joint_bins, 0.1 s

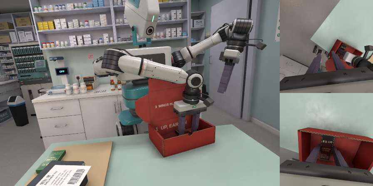R joints 98 0 -110 77 -69 75 73, 419 50 880, -14 0 -99, -2 -100 0, 51. L joints 131 50 -121 100 -52 85 74, 425 228 1061, -11 -20 -97, 56 -82 11, 46. Torso joints 363. Base. Camera 938 -318 1242, -92 29 -24, 32 94 -9

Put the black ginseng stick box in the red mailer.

128 128 128 128 128 128 128 134 128 128 128 128 128 128 128 92 128 128 128 128
